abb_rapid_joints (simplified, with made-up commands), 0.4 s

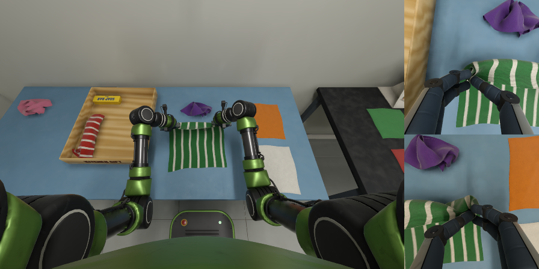R joints -7 9 100 36 -87 93, 586 -99 134, 34 -2 -94, 4 -100 4, 0, tips 0 -5 142, 12 7 145, -12 7 145. L joints 2 5 105 42 -89 91, 566 159 134, 34 -2 -94, 5 -100 3, 0, tips 0 7 143, 12 -9 145, -12 -9 145. Torso joints 691. Base. Head 0 60. Camera 101 0 880, 49 0 -87, 0 -100 0
T_ROB_R: MoveAbsJ [-7.3,9.5,99.9,36.3,-87.4,92.8], v10, fine, tool0;
T_ROB_R: g_MoveTo 0.0;
T_ROB_R: Set_thumb [0.0,-5.0,142.1];
T_ROB_R: Set_index [11.5,7.2,144.8];
T_ROB_R: Set_middle [-11.5,7.0,145.1];
T_ROB_L: MoveAbsJ [1.8,4.9,104.8,41.5,-89.0,91.1], v10, fine, tool0;
T_ROB_L: g_MoveTo 0.0;
T_ROB_L: Set_thumb [0.0,6.7,142.5];
T_ROB_L: Set_index [11.5,-9.0,144.9];
T_ROB_L: Set_middle [-11.5,-8.6,145.0];
Set_torso [691.4];
Set_base [0.0,0.0,0.0];
Set_head [0.0,60.3];

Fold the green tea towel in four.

T_ROB_R: MoveAbsJ [-7.2,11.0,96.5,36.5,-86.7,92.1], v40, fine, tool0;
T_ROB_R: Set_thumb [0.0,-1.8,140.7];
T_ROB_R: Set_index [11.5,3.0,142.9];
T_ROB_R: Set_middle [-11.5,3.5,143.8];
T_ROB_L: MoveAbsJ [1.8,6.3,101.6,41.5,-88.5,90.6], v40, fine, tool0;
T_ROB_L: Set_thumb [0.0,3.2,141.1];
T_ROB_L: Set_index [11.5,-4.5,143.0];
T_ROB_L: Set_middle [-11.5,-4.3,143.1];
Set_base [0.1,0.1,0.0];
Set_head [-0.1,60.2];
